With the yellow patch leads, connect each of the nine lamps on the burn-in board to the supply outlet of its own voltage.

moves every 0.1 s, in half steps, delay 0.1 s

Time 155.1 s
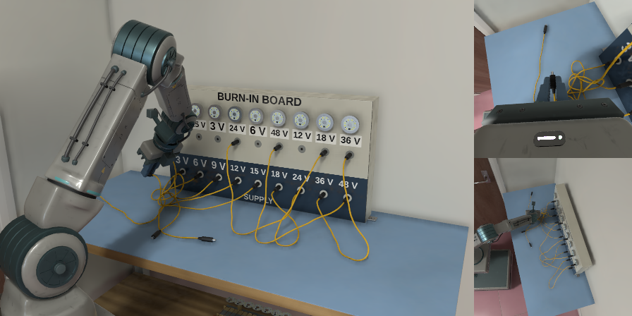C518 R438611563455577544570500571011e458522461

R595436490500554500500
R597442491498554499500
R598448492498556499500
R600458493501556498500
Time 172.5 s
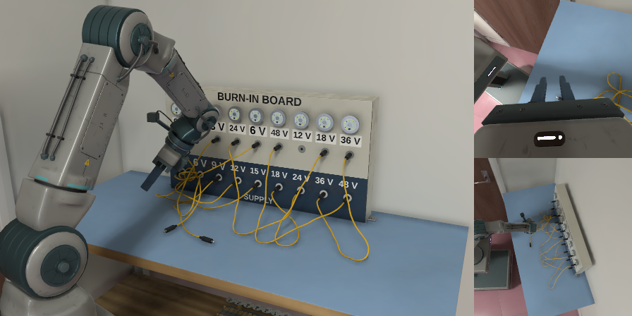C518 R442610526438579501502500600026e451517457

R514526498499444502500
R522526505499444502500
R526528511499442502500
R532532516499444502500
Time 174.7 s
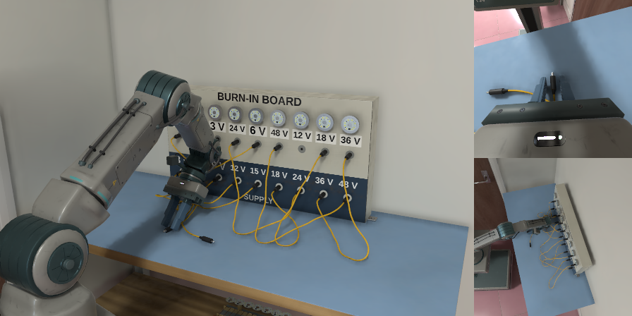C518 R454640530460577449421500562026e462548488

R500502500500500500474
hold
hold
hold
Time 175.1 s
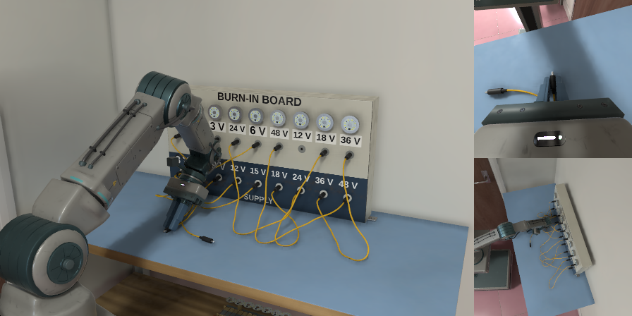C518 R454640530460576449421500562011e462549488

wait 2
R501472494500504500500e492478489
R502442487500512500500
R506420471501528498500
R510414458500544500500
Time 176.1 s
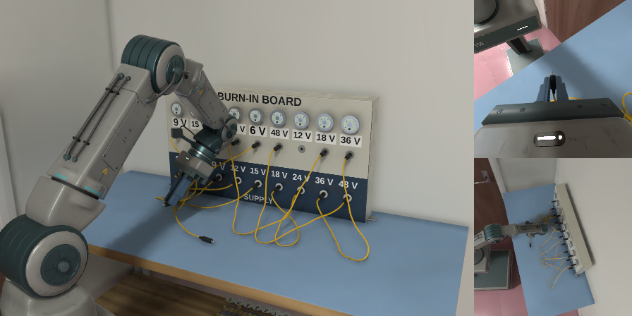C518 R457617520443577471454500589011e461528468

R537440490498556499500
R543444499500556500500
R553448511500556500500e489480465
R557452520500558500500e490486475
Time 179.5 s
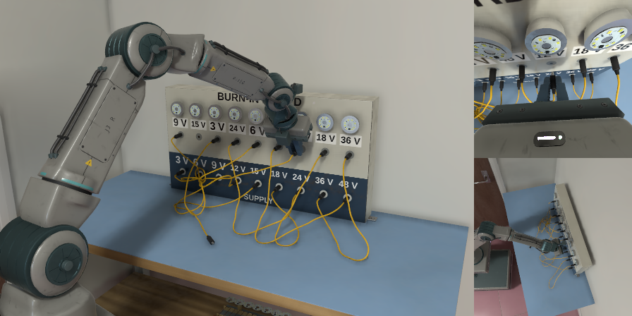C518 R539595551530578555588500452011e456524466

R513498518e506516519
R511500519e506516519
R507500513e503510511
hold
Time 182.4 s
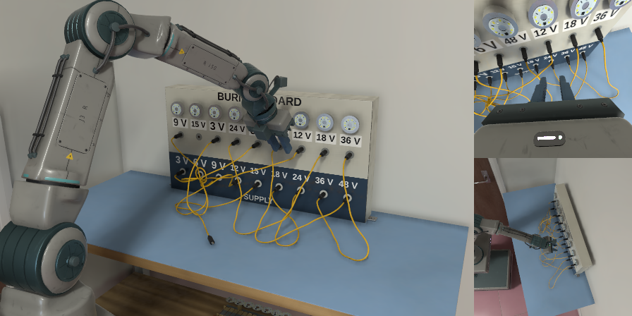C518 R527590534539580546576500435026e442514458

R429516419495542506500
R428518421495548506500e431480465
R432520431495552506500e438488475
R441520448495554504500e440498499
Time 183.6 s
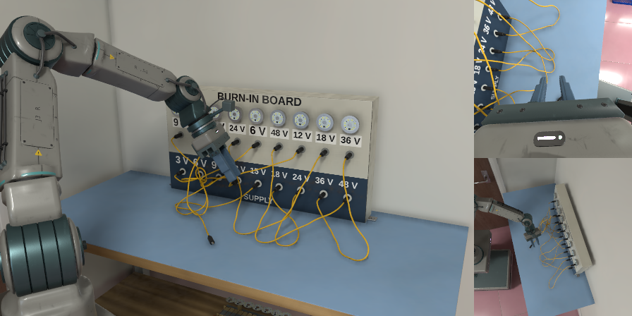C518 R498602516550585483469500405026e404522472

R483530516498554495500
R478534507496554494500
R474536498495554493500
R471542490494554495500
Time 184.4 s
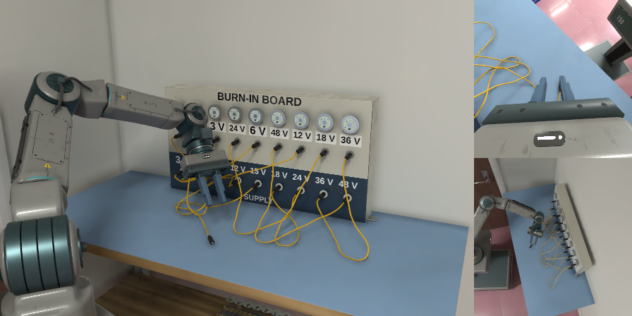C518 R485619516526578443409500459026e402549498

R482544486496522498500
R492528494
R499512497
hold
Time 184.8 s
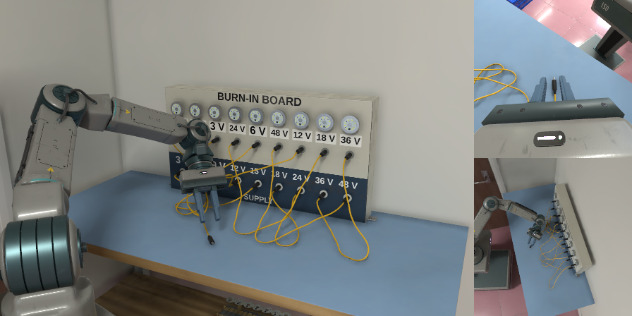C518 R482628513518577438404500472026e403556502

hold
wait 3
R499516497500502500500
R499534497
R501546498500502500500
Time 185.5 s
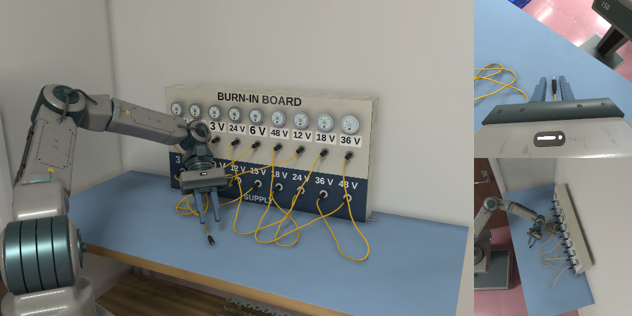C518 R482629513518577439404500472026e403557502

R501548498500502500500
R500540500500502500500
R500526500
R500512500
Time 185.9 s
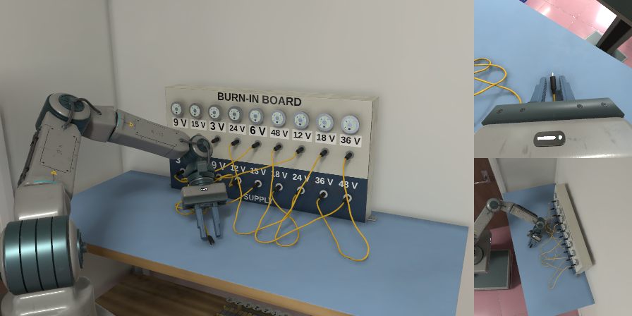C518 R482639513517576438404500474026e404562504

hold
hold
R500502500500500500474
hold
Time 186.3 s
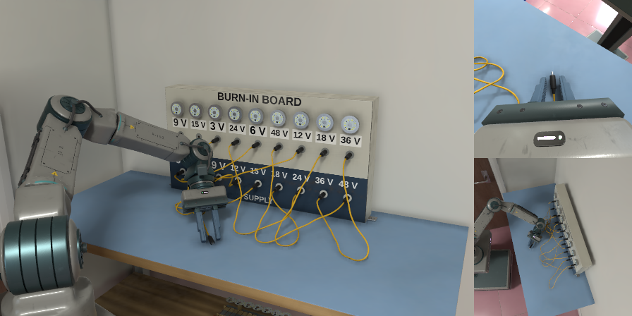C518 R482640513517577438404500474026e404563505

hold
hold
hold
hold
R499474497500496500500
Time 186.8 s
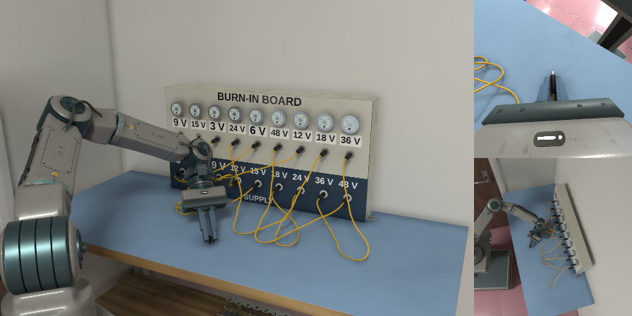C518 R482640513517576438404500474011e404563505

R494446495500488500500e474466480
R480426490502472501500e448444462
R469422486502456501500
R465426489502448501500
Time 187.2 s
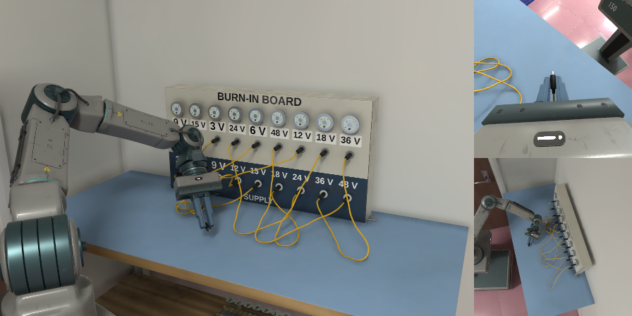C518 R479628511526577442409500459011e398556500

R468434497502446501500
R472438506501446503500
R475442514501448503500
R480446526502448501500
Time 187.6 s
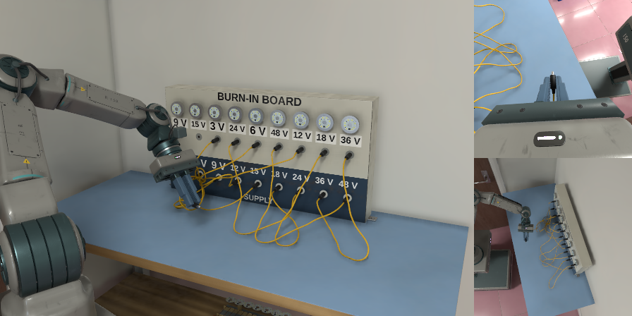C518 R472614511545579458433500426011e385539484

R484448539502446501500
R490450551499446502500
R493454562499446502500
R496460574502446501500
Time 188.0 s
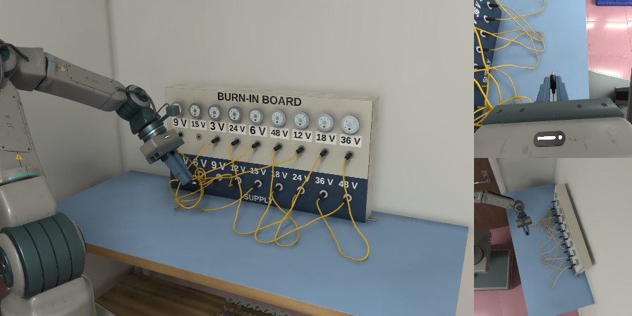C518 R469603520557580480468499405011e382528470

R499462580502446501500
R501468586500446500500
R501474590500446500500
R500480592500446500500
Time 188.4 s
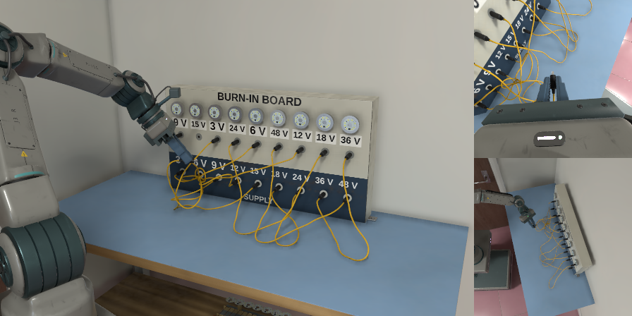C518 R469595538560580505509499400011e388522465

R498484591501446498500
R493490588503446499500
R489498584503446499500
R487504579503446499500
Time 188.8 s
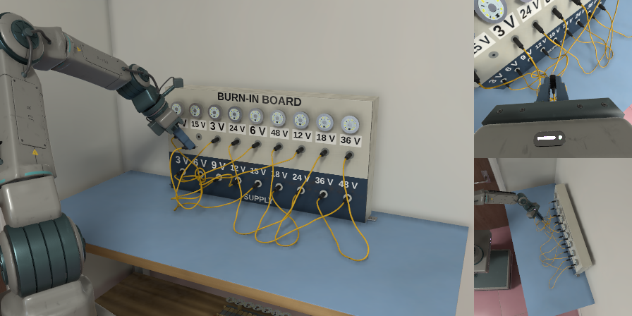C518 R468592558554579529548499412011e397520467

R485508578503444499500
R483512577503446499500
R484514575504448500500
R492514568504460502500
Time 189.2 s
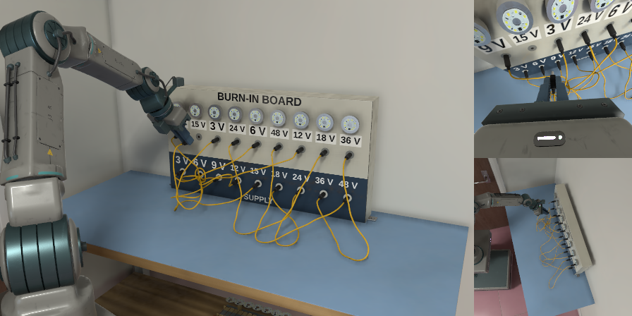C518 R465594575540577549579499438011e408519470

R503510555502474501500
R504508536502486501500
R504504518
R504502506
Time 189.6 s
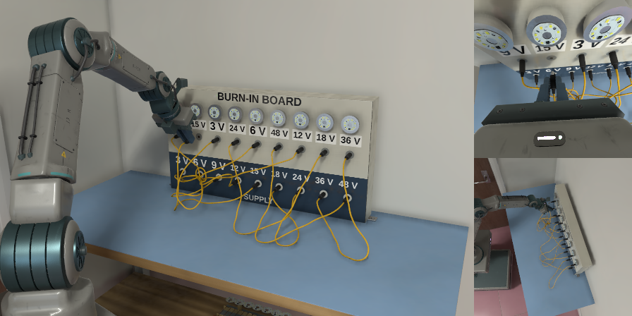C518 R465595586530576557588500453011e418521475

hold
hold
hold
hold
R507498513
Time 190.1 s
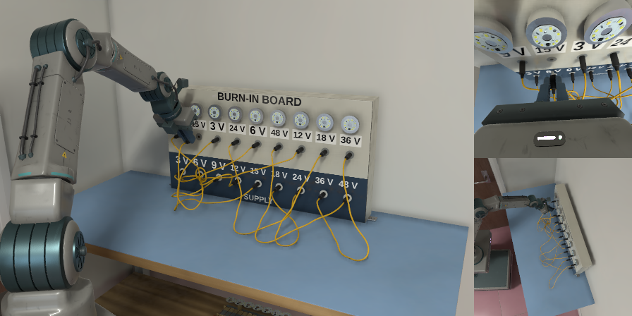C518 R465595586530576557588500453011e419522475

R512498524
R516500526
R513500522
R511498519
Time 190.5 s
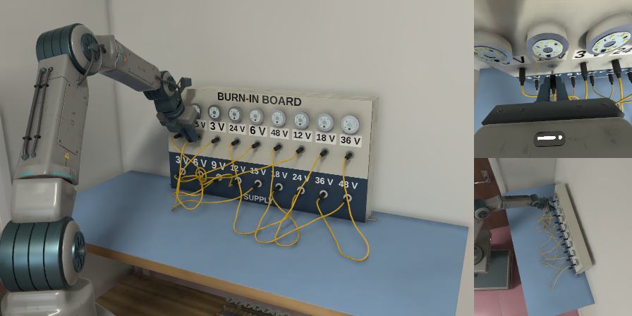C518 R467595590530577557588500453011e421525479

R509500518
R507498513
hold
hold
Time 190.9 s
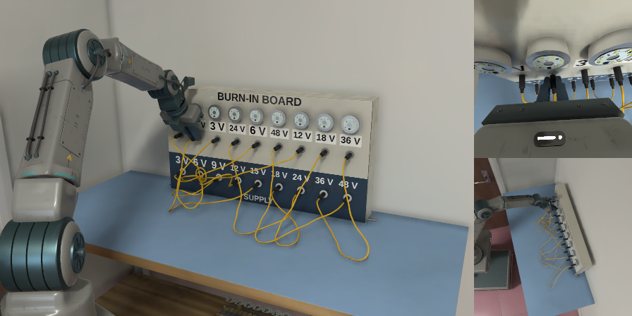C518 R469595593530577556588500453011e422527481

hold
R508500515
R513500522
R511500522
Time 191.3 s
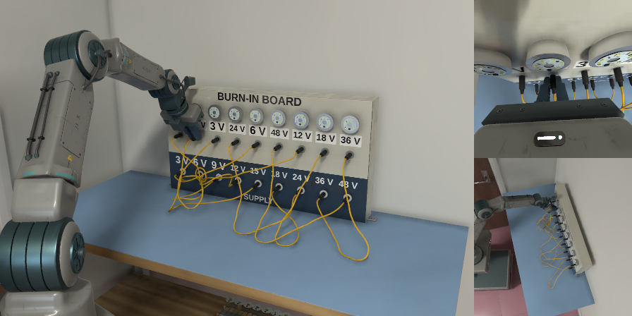C518 R469595594530577556588500453011e422527482

hold
R504500506
R498500499
R497500496
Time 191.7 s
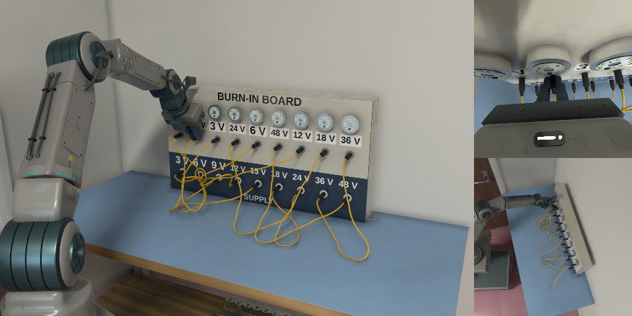C518 R469595595530577556588500453011e423528482

hold
hold
R499500497498500499515
hold
hold
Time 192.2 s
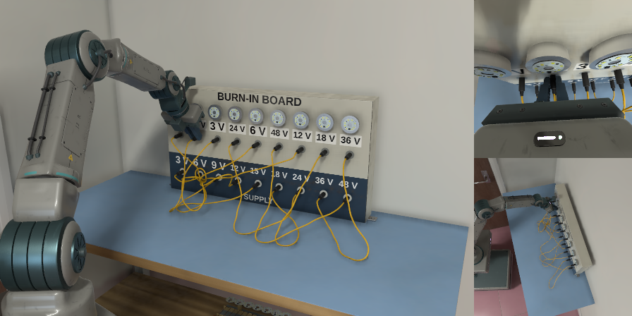C518 R469595595530576557588500453011e422527482

R501498498
R499496497
R492480485
R485462468
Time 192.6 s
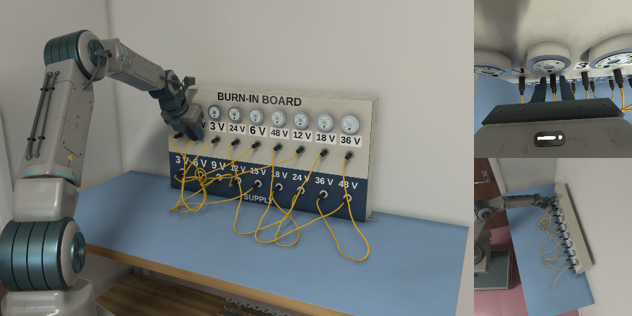C518 R469595594531577557588499453026e422527482

R481452441
R483456419502500501534
R486464408
R491470403501500498500
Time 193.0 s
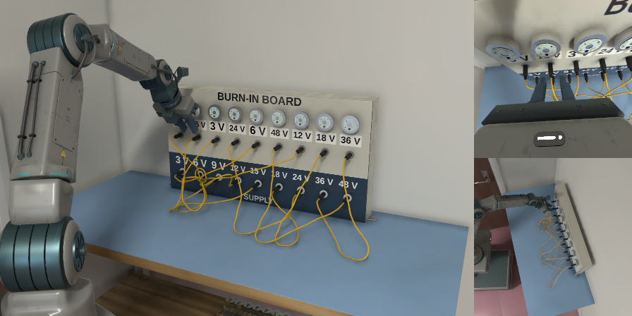C518 R465586582530576557588500453041e419518469

R495470403
R502466404501502498500
R513460408503502499500
R523450420503502499500
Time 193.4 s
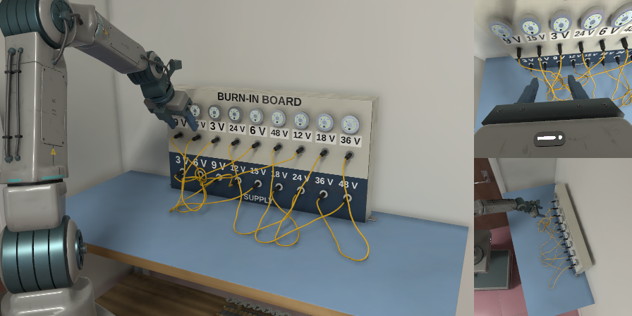C518 R465580561531575558588500453060e418508449

R543438441504500497500
R553432462504500497500
R547444470505500496500
R532460469506498496500
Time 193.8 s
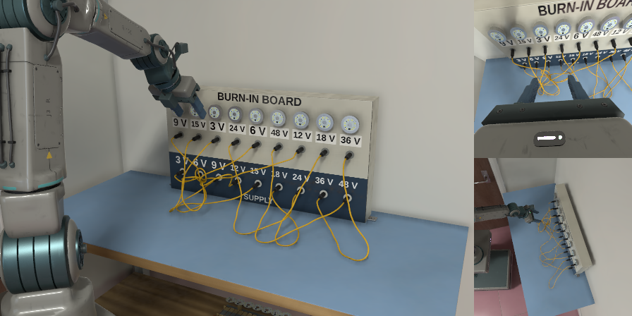C518 R473567547532573561588500453060e423504433

R517478475
R507492486503500499500
R503500495
hold
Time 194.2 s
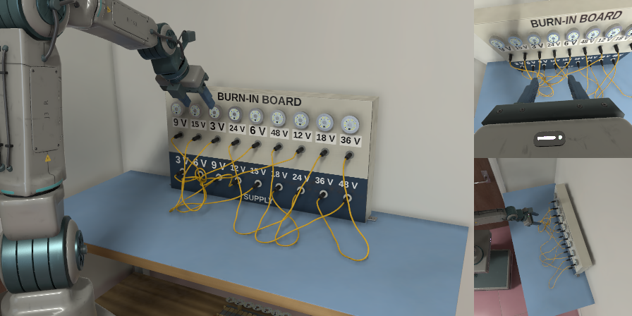C518 R477562542533570563589500453060e424503426

hold
hold
hold
hold
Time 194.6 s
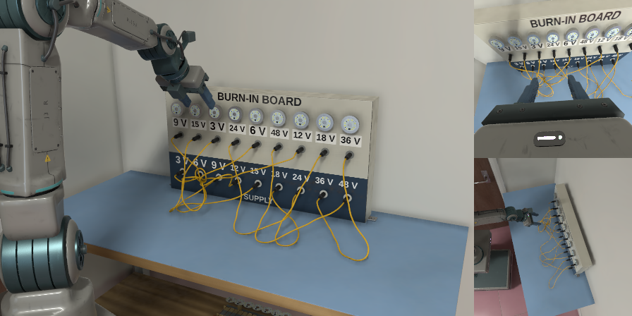C518 R477562542533570563588500453060e424503426

hold
hold
hold
hold
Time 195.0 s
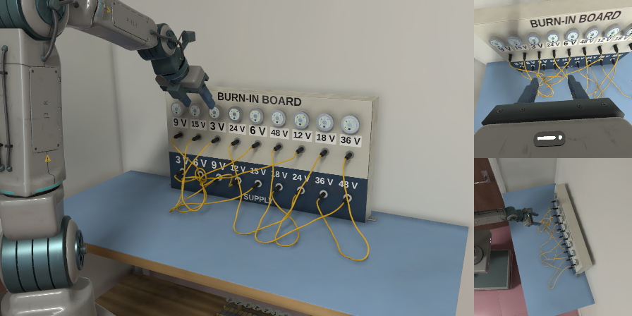C518 R477562542533570563588500453060e424503426

hold
hold
hold
hold
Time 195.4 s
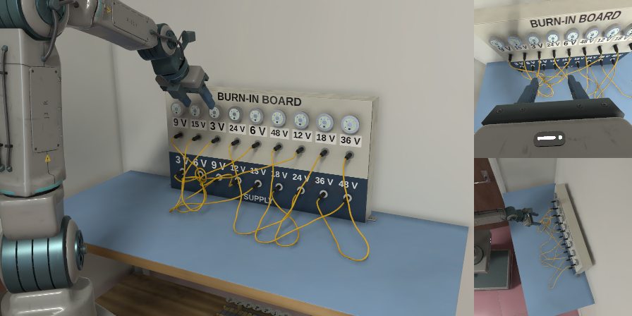C518 R477562542533570563588500453060e424503426

done
